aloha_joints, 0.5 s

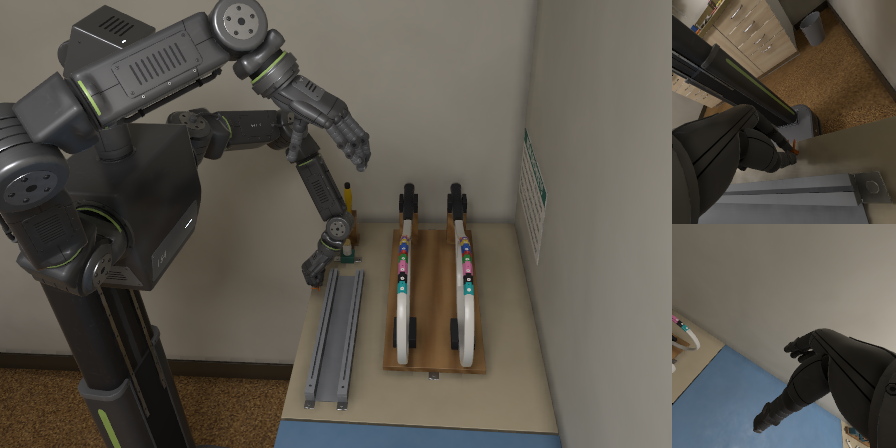R joints 161 30 -125 90 -60 76 -134, 483 -142 722, 0 0 -100, 100 0 0, 81, tips 13 -10 103, 18 89 104, 3 90 105, -11 90 102, -24 88 86. L joints 59 64 -121 82 112 -52 -147, 264 401 25, 9 5 -99, 86 50 10, 0, tips 12 -33 105, 14 -46 105, 6 -37 58, -8 -34 51, -18 -34 46. Torso joints 890. Base. Camera 683 -836 1097, -23 80 -56, 97 22 -8
[1.029, 1.110, -2.115, 1.431, 1.948, -0.916, -2.557, 0.00, 0.012, -0.033, 0.105, 0.014, -0.046, 0.105, 0.006, -0.037, 0.058, -0.008, -0.034, 0.051, -0.018, -0.034, 0.046, 2.806, 0.532, -2.185, 1.565, -1.052, 1.323, -2.333, 1.00, 0.013, -0.010, 0.103, 0.018, 0.089, 0.104, 0.003, 0.090, 0.105, -0.011, 0.090, 0.102, -0.024, 0.088, 0.086, 0.890, 0.000, 0.000, 0.000]

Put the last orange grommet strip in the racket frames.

[1.077, 1.160, -2.119, 1.507, 1.904, -0.931, -2.512, 0.00, 0.014, -0.038, 0.103, 0.014, -0.041, 0.104, 0.006, -0.037, 0.058, -0.008, -0.033, 0.052, -0.018, -0.034, 0.046, 2.807, 0.532, -2.185, 1.566, -1.053, 1.323, -2.333, 1.00, 0.013, -0.010, 0.103, 0.018, 0.089, 0.104, 0.003, 0.090, 0.105, -0.011, 0.090, 0.102, -0.024, 0.088, 0.086, 0.890, 0.000, 0.000, 0.000]
